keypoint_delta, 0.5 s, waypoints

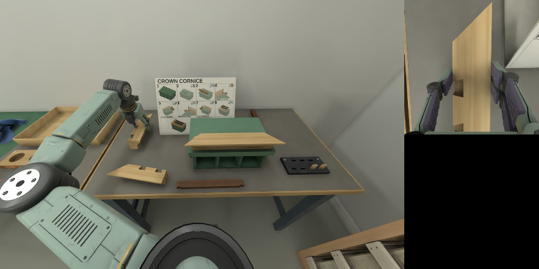R -317 469 563, -3 95 31, 100 3 0, 57. Base. Camera 1351, 0 69 72, 100 0 0

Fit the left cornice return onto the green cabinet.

R472402477523501507480513432 B500500500
